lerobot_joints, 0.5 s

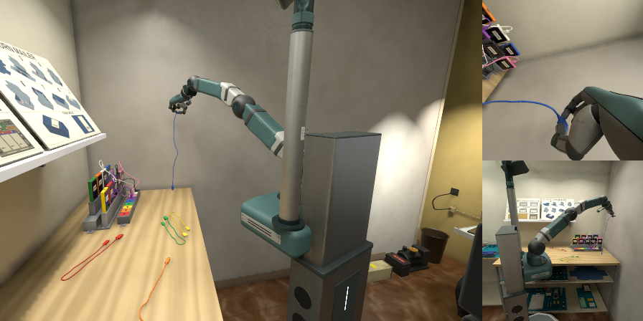R joints -10 46 31 44 -44, 840 122 480, 52 -33 -79, 71 69 17, 4, tips 17 33 106, 18 60 107, 7 45 63. Torso joints 650. Base. Camera -462 631 501, 79 -58 -20, -59 -81 3
{"j1.pos": -9.8, "j2.pos": 46.4, "j3.pos": 31.1, "j4.pos": 44.2, "j5.pos": -44.0, "grip.pos": 4, "thumb_x.pos": 17.5, "thumb_y.pos": 33.5, "thumb_z.pos": 106.3, "index_x.pos": 18.1, "index_y.pos": 60.3, "index_z.pos": 107.3, "middle_x.pos": 6.5, "middle_y.pos": 44.5, "middle_z.pos": 63.0, "t1.pos": 649.6, "forward.pos": 0.0, "left.pos": 0.0, "turn_left.pos": 0.0}

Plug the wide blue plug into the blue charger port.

{"j1.pos": -9.8, "j2.pos": 48.4, "j3.pos": 28.6, "j4.pos": 47.2, "j5.pos": -40.6, "grip.pos": 0, "thumb_x.pos": 18.5, "thumb_y.pos": 46.5, "thumb_z.pos": 99.3, "index_x.pos": 21.1, "index_y.pos": 47.3, "index_z.pos": 99.3, "middle_x.pos": 6.5, "middle_y.pos": 44.5, "middle_z.pos": 62.9, "t1.pos": 649.5, "forward.pos": 0.0, "left.pos": 0.0, "turn_left.pos": 0.0}
